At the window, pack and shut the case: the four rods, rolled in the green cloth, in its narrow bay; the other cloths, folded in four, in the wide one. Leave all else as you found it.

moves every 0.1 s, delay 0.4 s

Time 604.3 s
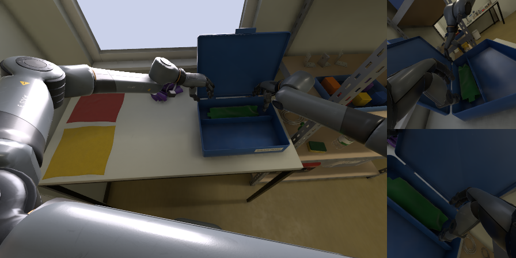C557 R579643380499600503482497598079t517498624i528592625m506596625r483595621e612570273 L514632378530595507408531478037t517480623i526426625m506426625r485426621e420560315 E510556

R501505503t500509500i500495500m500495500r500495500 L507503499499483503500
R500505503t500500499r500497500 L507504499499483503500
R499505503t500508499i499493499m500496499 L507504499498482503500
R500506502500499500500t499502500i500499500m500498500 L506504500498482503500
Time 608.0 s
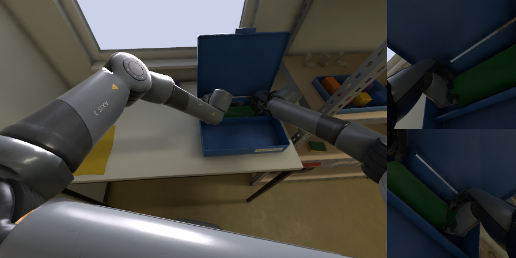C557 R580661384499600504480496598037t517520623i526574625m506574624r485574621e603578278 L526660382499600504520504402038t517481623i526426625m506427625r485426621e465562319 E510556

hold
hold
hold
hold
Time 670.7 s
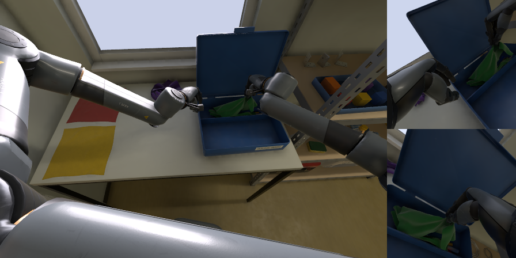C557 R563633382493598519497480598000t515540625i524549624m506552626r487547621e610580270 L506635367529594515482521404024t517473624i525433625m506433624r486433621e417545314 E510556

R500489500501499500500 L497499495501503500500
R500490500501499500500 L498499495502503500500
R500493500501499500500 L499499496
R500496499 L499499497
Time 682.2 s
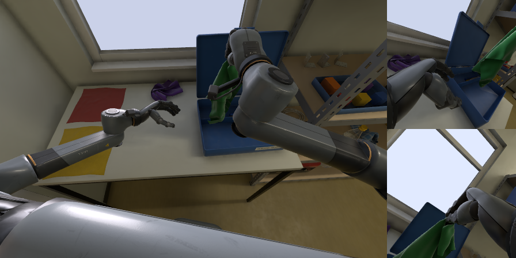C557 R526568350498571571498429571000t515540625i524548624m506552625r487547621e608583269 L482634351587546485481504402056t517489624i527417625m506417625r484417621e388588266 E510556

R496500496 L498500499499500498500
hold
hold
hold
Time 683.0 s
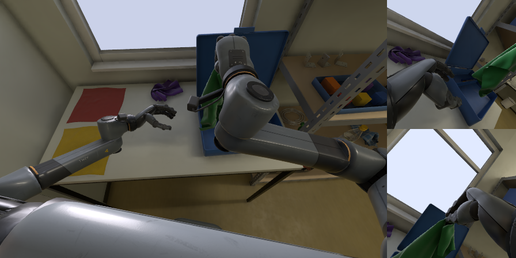C557 R519568344500570571500429570000t515540625i524548624m506552625r487547621e602585275 L479635349592534483482501402056t517489624i527417625m506417625r484417621e389593260 E510556

B500500537
L498501500 B500500553
R497500499 B500500561
L498500499 B500500559
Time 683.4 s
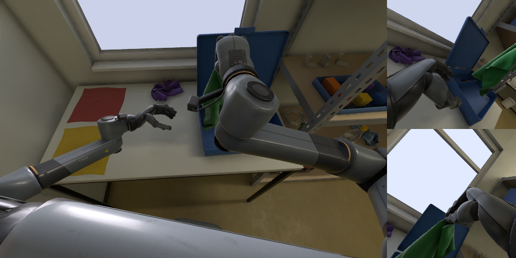C557 R519568344500570571500429570000t515540625i524548624m506552625r487547621e602585275 L479635349592534483482501402056t517489624i527417625m506417625r484417621e389593260 E510556

B500500549
B500500532
B500500513
R503500500 L503500501
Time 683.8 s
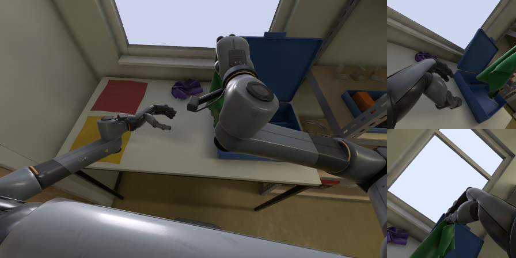C557 R519568343500570571500429570000t515540625i524548624m506552625r487547621e603585272 L479635349592534483482501402056t517489624i527417625m506417625r484417621e391593262 E510556

hold
L501500500
hold
hold
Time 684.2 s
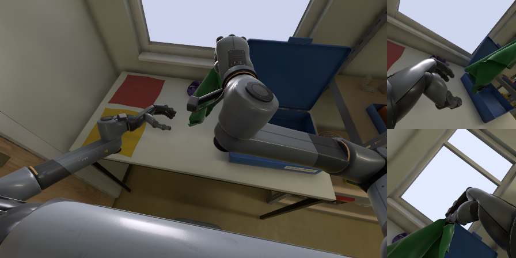C557 R519568343500570571500429570000t515540625i524548624m506552625r487547621e602585275 L479635349592534483482501402056t517489624i527417625m506417625r484417621e390593260 E510556

hold
hold
hold
hold
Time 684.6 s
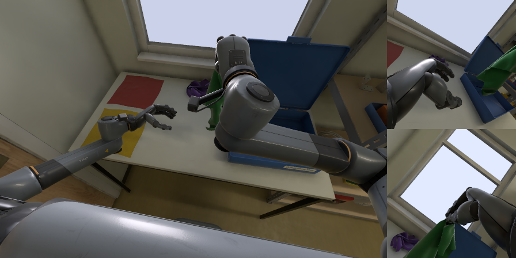C557 R520568343500570571500429570000t515540625i524548624m506552625r487547621e602585274 L479635349592534483482501402056t517489624i527417625m506417625r484417621e390593260 E510556

hold
hold
hold
hold
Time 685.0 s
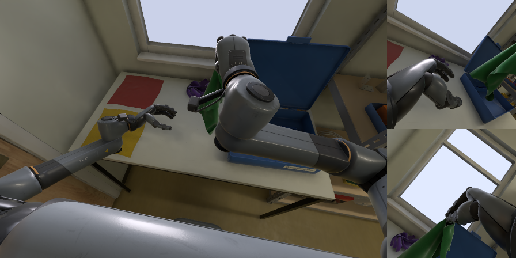C557 R520568343500570571500429570000t515540625i524548624m506552625r487547621e602585274 L479635349592535483482501402056t517489624i527417625m506417625r484417621e389593260 E510556

hold
hold
hold
hold
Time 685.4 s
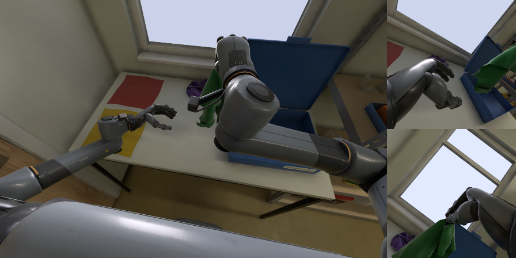C557 R520568343500570571500429570000t515540625i524548624m506552625r487547621e602585274 L479635349592534483482501402056t517489624i527417625m506417625r484417621e390593260 E510556

hold
hold
hold
hold
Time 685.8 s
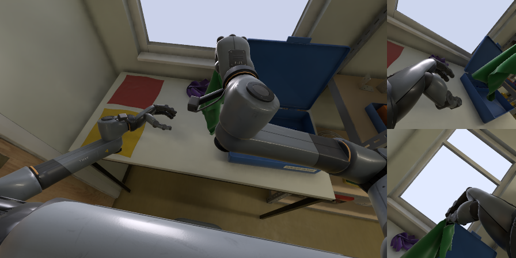C557 R520568343500570571500429570000t515540625i524548624m506552625r487547621e602585274 L479635349592534483482501402056t517489624i527417625m506417625r484417621e390593260 E510556

hold
hold
hold
hold
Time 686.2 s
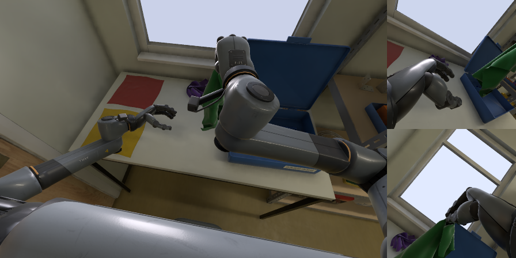C557 R520568343500570571500429570000t515540625i524548624m506552625r487547621e602585274 L479635349592534483482501402056t517489624i527417625m506417625r484417621e390593260 E510556

hold
hold
hold
hold
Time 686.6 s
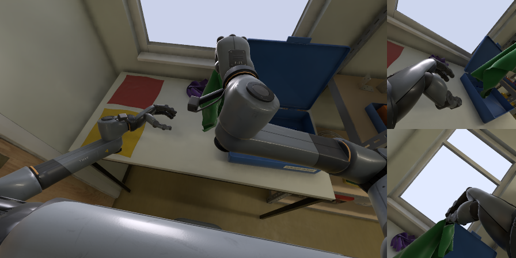C557 R520568343500570571500429570000t515540625i524548624m506552625r487547621e602585274 L479635349592534483482501402056t517489624i527417625m506417625r484417621e390593260 E510556

hold
hold
hold
hold
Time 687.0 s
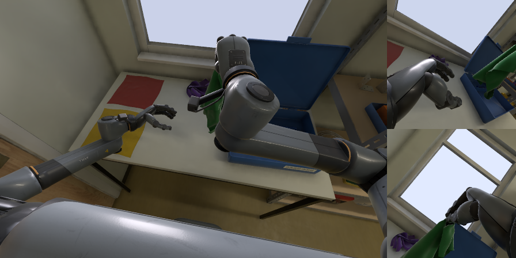C557 R520568343500570571500429570000t515540625i524548624m506552625r487547621e602585274 L479635349592534483482501402056t517489624i527417625m506417625r484417621e390593260 E510556

hold
hold
hold
hold
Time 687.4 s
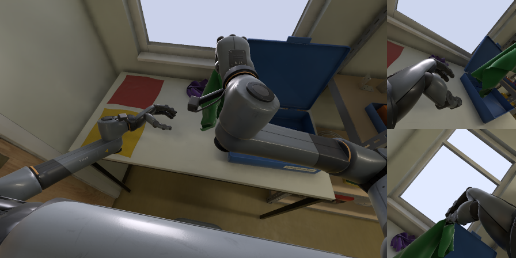C557 R520568343500570571500429570000t515540625i524548624m506552625r487547621e602585274 L479635349592534483482501402056t517489624i527417625m506417625r484417621e390593260 E510556

hold
hold
hold
hold
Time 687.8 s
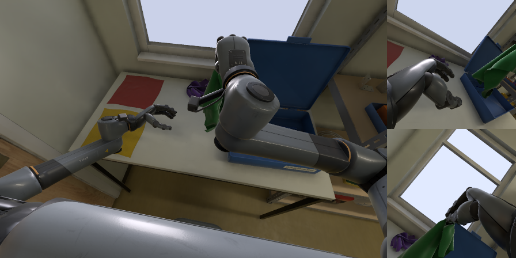C557 R520568343500570571500429570000t515540625i524548624m506552625r487547621e602585274 L479635349592534483482501402056t517489624i527417625m506417625r484417621e390593260 E510556

hold
hold
hold
hold
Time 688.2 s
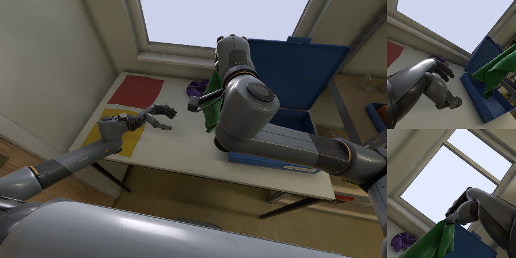C557 R520568343500570571500429570000t515540625i524548624m506552625r487547621e602585274 L479635349592534483482501402056t517489624i527417625m506417625r484417621e390593260 E510556

hold
hold
hold
hold
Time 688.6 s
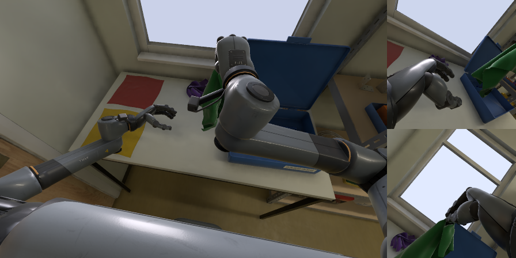C557 R520568343500570571500429570000t515540625i524548624m506552625r487547621e602585274 L479635349592534483482501402056t517489624i527417625m506417625r484417621e390593260 E510556

hold
hold
hold
hold
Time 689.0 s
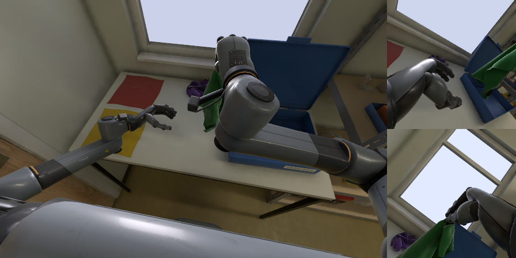C557 R520568343500570571500429570000t515540625i524548624m506552625r487547621e602585274 L479635349592534483482501402056t517489624i527417625m506417625r484417621e390593260 E510556

hold
hold
hold
hold
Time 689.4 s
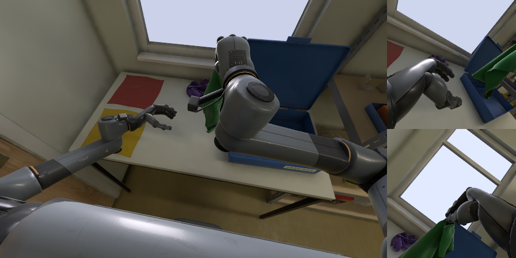C557 R520568343500570571500429570000t515540625i524548624m506552625r487547621e602585274 L479635349592534483482501402056t517489624i527417625m506417625r484417621e390593260 E510556

hold
hold
hold
hold
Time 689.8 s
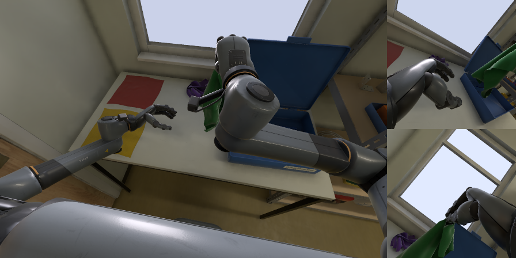C557 R520568343500570571500429570000t515540625i524548624m506552625r487547621e602585274 L479635349592534483482501402056t517489624i527417625m506417625r484417621e390593260 E510556

hold
hold
hold
hold
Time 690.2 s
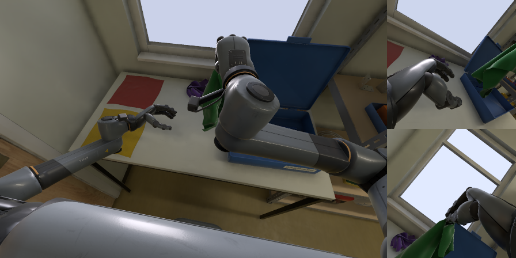C557 R520568343500570571500429570000t515540625i524548624m506552625r487547621e602585274 L479635349592534483482501402056t517489624i527417625m506417625r484417621e390593260 E510556

hold
hold
hold
L503498498t500496500i500502500m500503500r500503500
L507497496t500494500i499508500m500508500r500505500
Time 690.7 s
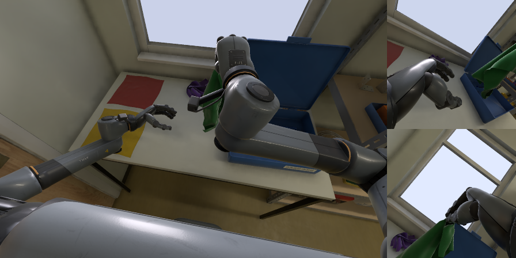C557 R520568343500570571500429570000t515540625i524548624m506552625r487547621e602585274 L479635349592534483482501402056t517489624i527417625m506417625r484417621e390593260 E510556

L512496494t500494500i499510500m500505500
L517494492t500495500i500505500m500505500r500505500
L521494490t500496500i500504500m500504500r500505500
L524494489t500496500m500504500
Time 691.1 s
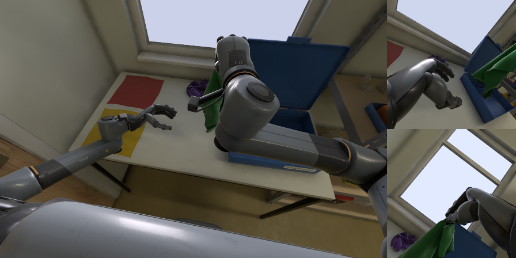C557 R520568343500570571500429570000t515540625i524548624m506552625r487547621e602585274 L479635349592534483482501402055t517489624i527417625m506417625r484418621e389593260 E510556

L525495490t500498500i500504500m500501500r500503500
L526496491t500491499i500506499m500502500
L526498492t500499500i500499500m500501500
L527498493i500498500
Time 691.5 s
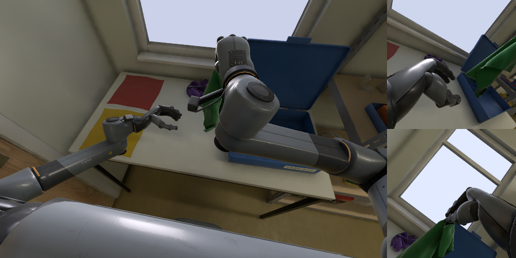C557 R520568343500570571500429570000t515540625i524548624m506552625r487547621e602585274 L486633345592535483482501402041t517482624i526425625m506424625r485424621e390593260 E510556

L527500494
L527501494
L524503495
L520504496
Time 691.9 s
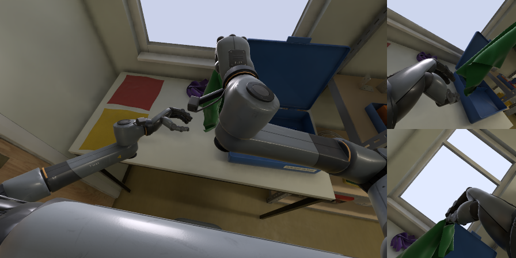C557 R520568343500570571500429570000t515540625i524548624m506552625r487547621e602585274 L497631341592534483482501402031t517476623i526431624m506427625r485427621e392596261 E510556

L515504497
L510502498
L505501499
hold
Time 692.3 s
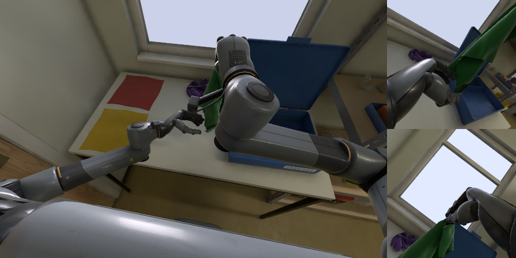C557 R520568343500570571500429570000t515540625i524548624m506552625r487547621e602585274 L508631339592534483482501402035t517479624i526427625m506427625r485427621e396599264 E510556

hold
hold
Lt500496500i500504500m500503500r500504500
Lt500495500i500505500m500505500r500505500
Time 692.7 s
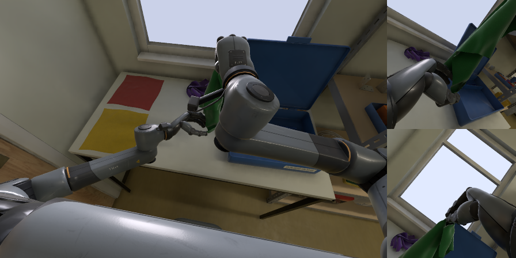C557 R520568343500570571500429570000t515540625i524548624m506552625r487547621e602585274 L513633338592534483482501402035t517479624i526427625m506427625r485427621e398602266 E510556

Lt500495500i499505500m500505500r500505500
Lt500495500i499505500m500505500r500505500
Lt500496500i499505500m500505500r500505500
Lt500496500i499506500m500505500r500505500
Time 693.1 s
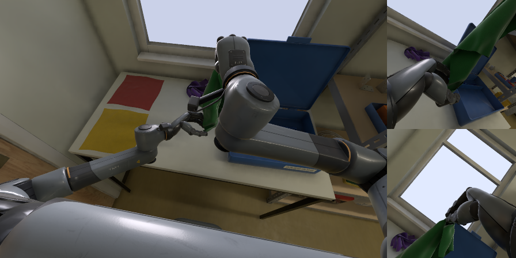C557 R520568343500570571500429570000t515540625i524548624m506552625r487547621e602585274 L513633338592534483482501402034t517479624i526428625m506428625r485427621e399602266 E510556

Lt500496500i499506500m500505500r500505500
Lt500495500i499506500m500505500r500505500
Lt500495500i499506500m500505500r500505500
Lt500495500i499506500m500505500r500506500
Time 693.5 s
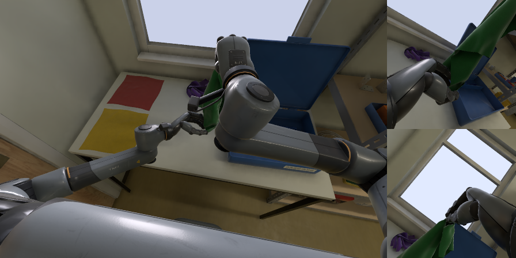C557 R520568343500570571500429570000t515540625i524548624m506552625r487547621e602585274 L513633338592534483482500402021t517472624i525435625m506434625r486434621e399602266 E510556

Lt500495500i499506500m500505500r500506500
Lt500495500i499507500m500505500r501506500
Lt500495500i499507499m500505500r501506500
Lt500495500m500505500r501506500
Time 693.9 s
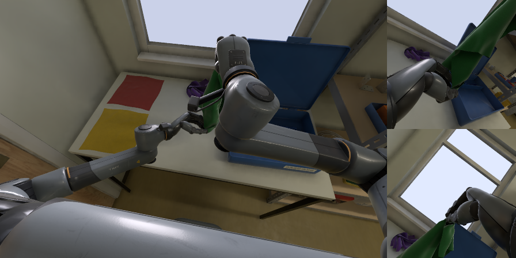C557 R520568343500570571500429570000t515540625i524548624m506552625r487547621e602585274 L513633338592534483482500402010t517467624i524442625m506440625r486440621e399602266 E510556

Lt500493499m500506499r500505500
Lt500496499i500503499m500504499
Lt501485495i499509496m500505497
Lt503475491i499515494m500507496
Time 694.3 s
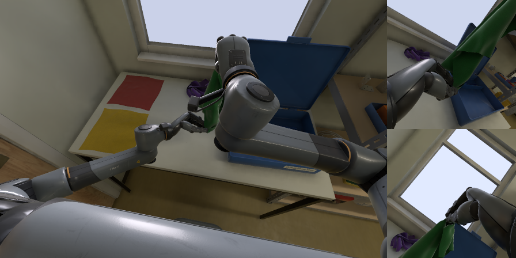C557 R520568343500570571500429570000t515540625i524548624m506552625r487547621e602585274 L513633338592534483482500402000t517463624i524448625m506446625r487447621e399602266 E510556

Lt504469487i498519492m500509495
hold
hold
Lm500510495
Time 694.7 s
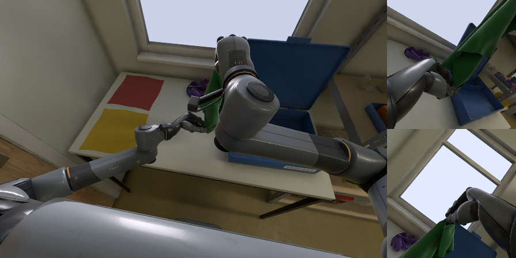C557 R520568343500570571500429570000t515540625i524548624m506552625r487547621e602585274 L513633338592534483482500402000t517463625i524448625m506448626r487452621e399602266 E510556

hold
hold
hold
hold
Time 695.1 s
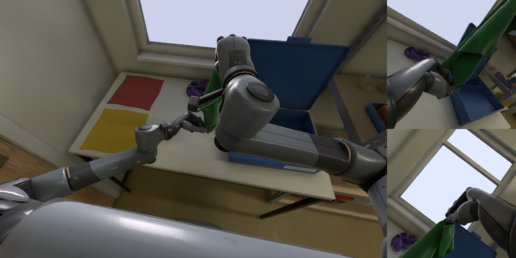C557 R520568343500570571500429570000t515540625i524548624m506552625r487547621e602585274 L513633338592534483482500402000t517462625i524449625m506448625r487452621e399602266 E510556

hold
hold
hold
hold
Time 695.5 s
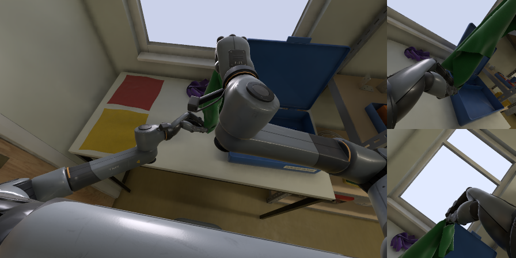C557 R520568343500570571500429570000t515540625i524548624m506552625r487547621e602585274 L513633338592534483482500402000t517462625i524449625m506448625r487452621e399602266 E510556

hold
hold
hold
hold
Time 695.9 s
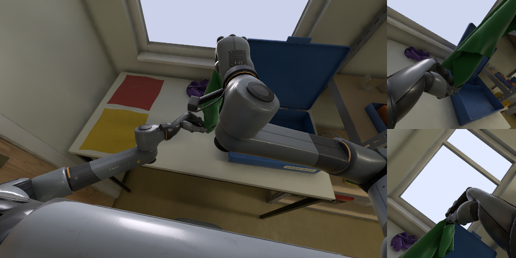C557 R520568343500570571500429570000t515540625i524548624m506552625r487547621e602585274 L513633338592534483482500402000t517462625i524449625m506448625r487452621e399602266 E510556

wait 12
R502502500499500501500 L496500501
R504505500498499501500 L491499502
R506508499497498502500 L486499502501500501500
R507510499496498504500 L482498503503500502500
R508513499495498505500 L478497504504500503500
R509515499494497505500 L475495505504500504500
R508517500493497506500 L474494505504500504500
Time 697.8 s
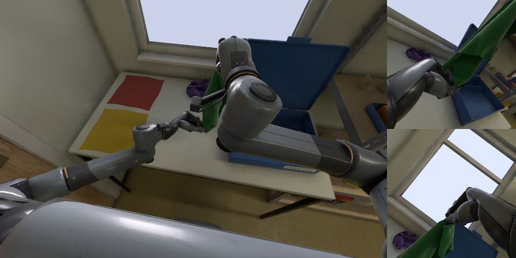C557 R521569343499572570500430572000t515540625i524548624m506552625r487547621e603586273 L511633338592535483482501402000t517462625i524449625m506448625r487452621e398601265 E510556

R507517500493497507500 L474493505505499504500
R506517500494497507500e511501483 L475492505506499505500
R505517500494496507500 L475491505506500506500
R505518500494496508500 L476489505506500506500e490488491
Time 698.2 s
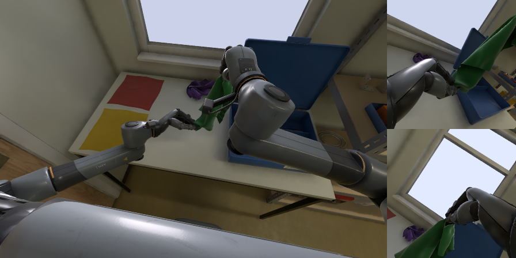C557 R524575343491577563502437577000t515540625i524548624m506552625r487547621e607588267 L501631341590540486482505402000t517462625i524449625m506448625r487452621e393597263 E510556

R505518500493497508500 L477488505507499506500e491489490
R505518500493497508500 L478486504507498506500
R504518501494497509500 L479483504507498506500
R503519500494497509500 L480481504507499506500
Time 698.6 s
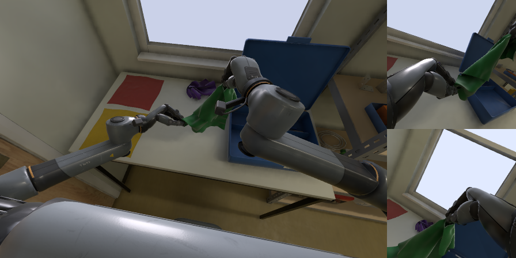C557 R526583343479581555505445583000t515540625i524548624m506552625r487547621e611589259 L490628343587548490482512402000t517462625i524449625m506448625r487452621e388590260 E510556

R502518501494498509500 L482480504508499506500
R500519501495498509500 L484479504508498507500
R497518501495498509500 L486478504508497507500
R496518501495498509500 L489475503508497507500
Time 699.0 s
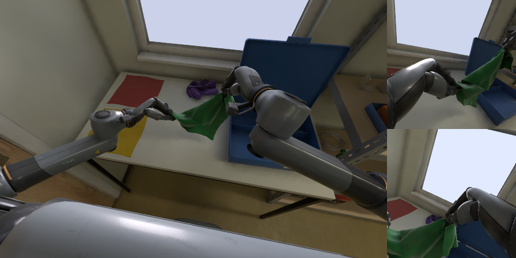C557 R527591343466582546507454588000t515540625i524548624m506552626r487547621e614590252 L480622345582557498483521404000t517462625i524449625m506448625r487452621e383584256 E510556

R495518502495498509500 L492474502509497508500
R493517502495499508500 L496473501510497508500
R493517501495499508500e496506497 L500473500510496508500
R492517501496499509500 L503472500509496508500
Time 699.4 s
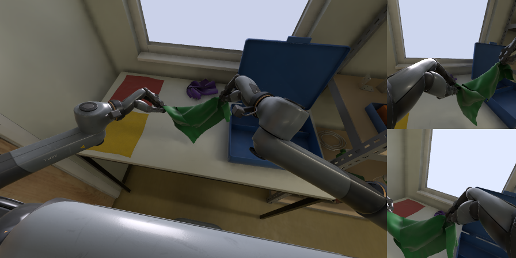C557 R526599343454580538510462592000t515541625i523547624m506553626r487547621e614593247 L473612347576565508484531406000t517462625i524449625m506448625r487452621e379576253 E510556

R492516502496499509500 L504472500509496507500
R492516502496499509500 L504472500509495507500
R491516501496499509500 L505473499509495507500e499467506
R490516501496499509500 L506473498509495507500e501465507
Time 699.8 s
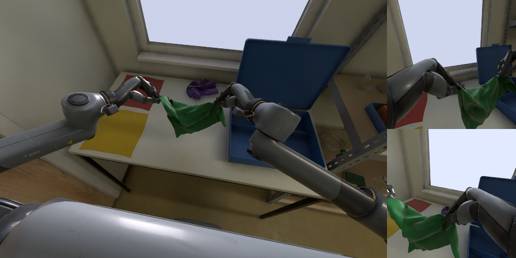C557 R523606343443576531512471595000t515541625i523547624m506553626r487547621e612597245 L471601348566571522484542411000t517462625i524448625m506448625r487452621e377565252 E510556

R490516501496500509500 L506472498510494507500
R490515501496500508500 L508473498510494508500
R489514501496500508500 L510474498509494508500
R489513501497500508500 L510478497508494507500
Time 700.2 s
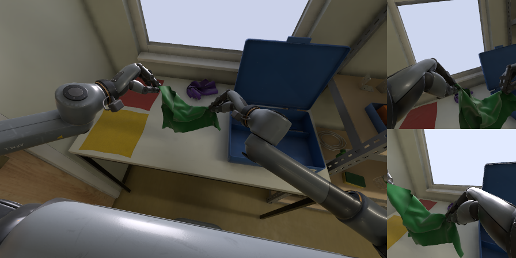C557 R518613344433569526514478597000t515541625i523547624m506553626r487547621e608601243 L473589348556574536485552416000t517462625i524448625m506448625r487452621e376552254 E510556

R490511501498500506500 L509481498507494506500e509473512
R492507501498500504500 L507486498506495504500e510475511
R495505501499500503500 L507491498504497502500e508483508
R498502501499500502500 L504494499e504492504
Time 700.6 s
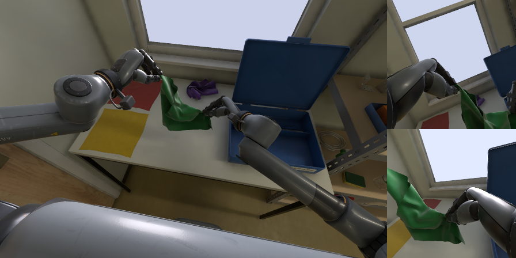C557 R513619344424562521516486598000t515541625i523547624m506553626r487547621e604606242 L476578348544574551486562422000t517462625i524448625m506448625r487452621e377539258 E510556

R500501500
hold
hold
hold
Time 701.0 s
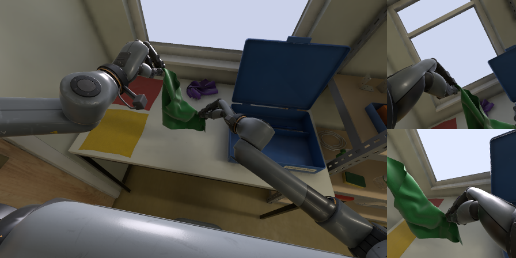C557 R510622344420557520517489598000t515541625i523547624m506553626r487547621e600609241 L479572347537572559487566426000t517462625i524448625m506448625r487452621e381530262 E510556

hold
L501500500
hold
hold
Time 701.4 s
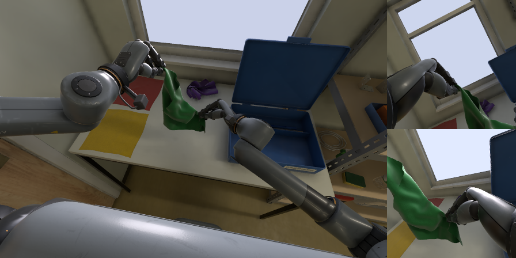C557 R510622344420557520517490598000t515541625i523547624m506553626r487547621e600609241 L479572347537572559488567426000t517462625i524448625m506448625r487452621e381529262 E510556

hold
Rt506530487i499488494m500490495r500501500
Rt504515494i500500499m500500498r499510502
Rt502490499i502520503m500511498r498524502
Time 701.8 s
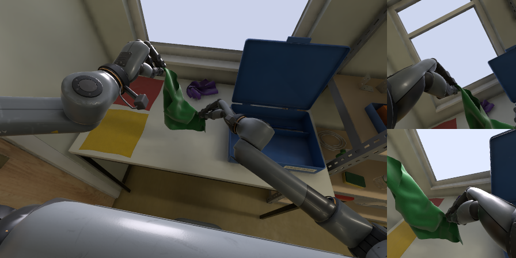C557 R510622344420557520517490598000t515541625i523547624m506553626r487547621e600609241 L479572347537572559488567426000t517462625i524448625m506448625r487452621e381529262 E510556

Rt502478500i503533502m500524500r498527501
Rt502469499i502526500m500521499r498524499
Rt501477500i502517499m500516500r499513498
Rt500489499m500507499
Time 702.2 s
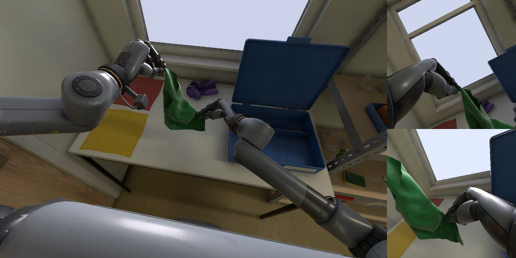C557 R510622344420557520517490598000t515542624i524549624m506555626r487552622e600609241 L479572347537572559488567426000t517462625i524448625m506448625r487452621e381529262 E510556

hold
hold
hold
hold
